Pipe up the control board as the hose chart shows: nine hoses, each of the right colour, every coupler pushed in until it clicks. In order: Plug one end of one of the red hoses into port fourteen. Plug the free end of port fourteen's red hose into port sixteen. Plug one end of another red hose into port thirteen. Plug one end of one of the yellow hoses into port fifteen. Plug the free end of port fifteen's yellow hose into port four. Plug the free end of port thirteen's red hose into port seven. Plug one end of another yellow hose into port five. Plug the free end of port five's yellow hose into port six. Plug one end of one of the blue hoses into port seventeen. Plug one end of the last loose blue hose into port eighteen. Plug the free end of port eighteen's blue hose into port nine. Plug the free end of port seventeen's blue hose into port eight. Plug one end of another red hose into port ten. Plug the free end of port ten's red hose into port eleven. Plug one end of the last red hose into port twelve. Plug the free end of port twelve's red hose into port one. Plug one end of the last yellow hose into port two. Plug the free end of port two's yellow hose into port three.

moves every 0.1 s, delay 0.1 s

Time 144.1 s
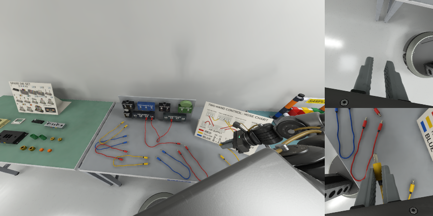C546 R584650321452586516552514584011e648538288 L340621242503597525599500488019e356527172 E479546

R456500534496518504500
R457500533496518504500
R457500533495519505500
R458500533496519505500
R458500533496518505500
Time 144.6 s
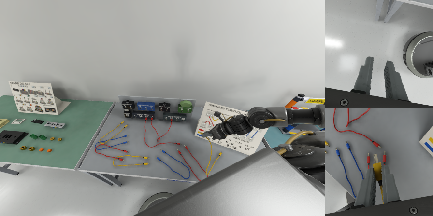C546 R561650338451584524575525562011e645557298 L340621242503597525599500488019e356527172 E479546

R457499533497518505500
R457500533497518505500e472537532
R456500533497519506500
R456501534498518506500
R456503534498518506500
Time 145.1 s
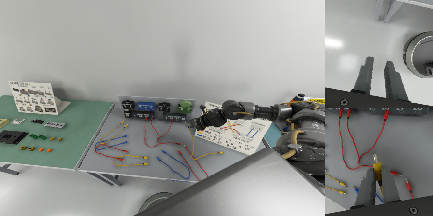C546 R539650356453581535587536533011e633577313 L340621242503597525599500488019e356527171 E479546

R457508535499518506500
R459514535499518506500
R463523533500517506500
R467531531500515505500e462532510
R473539528500513504500e465532504
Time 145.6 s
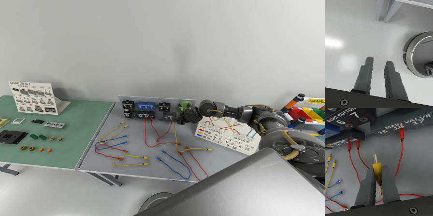C546 R518658373457577547589546505011e612595326 L340621242503597525599500488019e356527171 E479546

R478542526501511504500e468531499
R483545521501507502500e471528497
R488546519e473523497
R491542516e476519497
R494538512e480515497
